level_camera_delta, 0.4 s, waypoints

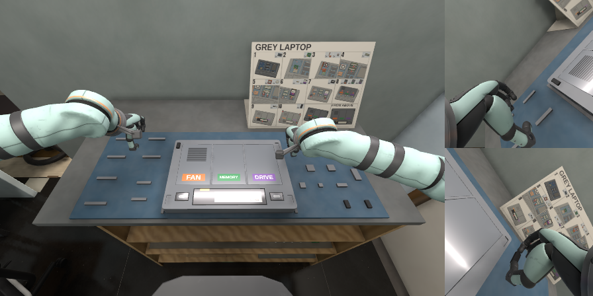R 216 461 384, 15 98 10, -2 -9 100, 11, tips 14 22 91, 15 54 92, 5 38 54. L -241 411 373, 0 100 0, -3 0 -100, 31, tips 13 -9 92, 13 -70 92, 5 -36 62. Base. Head 0 43. Camera 525, 0 77 64, 100 0 0

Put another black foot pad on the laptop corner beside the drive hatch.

R471509529503500497489t500503498i501495498m500500500 L500500500500500500501t500500500i500500500m500500500 B500500500
